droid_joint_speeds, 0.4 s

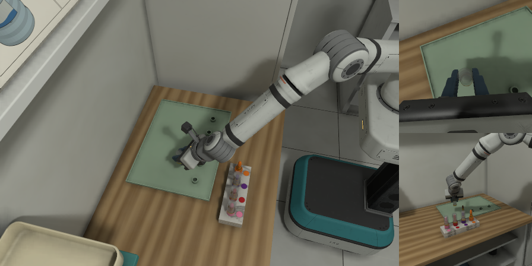R joints -37 65 67 -63 37 -77, 743 371 853, 65 -19 -74, -28 -96 -1, 25. Torso joints 536. Camera 513 875 1713, 18 -57 -80, -96 -28 -1

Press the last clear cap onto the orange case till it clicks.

[-0.09, -0.61, 1.14, -1.03, -0.43, 0.81, 1.00, 0.000]
